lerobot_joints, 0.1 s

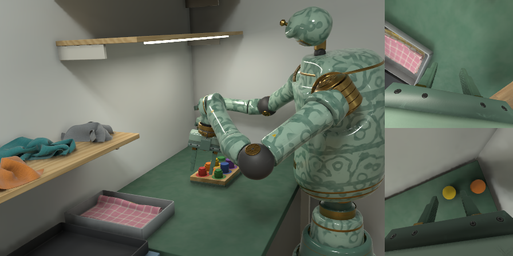R joints 43 48 -12 61 66 -88 41, 562 -597 48, 34 -18 -92, -48 -88 0, 51. L joints 65 36 -57 117 110 -136 26, 470 164 151, 21 0 -98, -98 0 -21, 51. Torso joints 311. Base. Camera 331 1336 579, 13 -96 -24, -99 -12 -5
{"right_j1.pos": 43.0, "right_j2.pos": 47.7, "right_j3.pos": -11.8, "right_j4.pos": 60.6, "right_j5.pos": 66.2, "right_j6.pos": -88.5, "right_j7.pos": 40.7, "right_grip.pos": 46, "left_j1.pos": 65.0, "left_j2.pos": 36.3, "left_j3.pos": -56.6, "left_j4.pos": 116.5, "left_j5.pos": 110.0, "left_j6.pos": -136.2, "left_j7.pos": 26.0, "left_grip.pos": 46, "t1.pos": 310.8, "forward.pos": 0.0, "left.pos": 0.0, "turn_left.pos": 0.0}

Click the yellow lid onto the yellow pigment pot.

{"right_j1.pos": 43.8, "right_j2.pos": 46.3, "right_j3.pos": -12.6, "right_j4.pos": 56.8, "right_j5.pos": 64.1, "right_j6.pos": -84.7, "right_j7.pos": 38.0, "right_grip.pos": 46, "left_j1.pos": 65.0, "left_j2.pos": 36.3, "left_j3.pos": -56.6, "left_j4.pos": 116.5, "left_j5.pos": 110.0, "left_j6.pos": -136.2, "left_j7.pos": 26.0, "left_grip.pos": 46, "t1.pos": 310.8, "forward.pos": 0.0, "left.pos": -0.2, "turn_left.pos": 0.0}
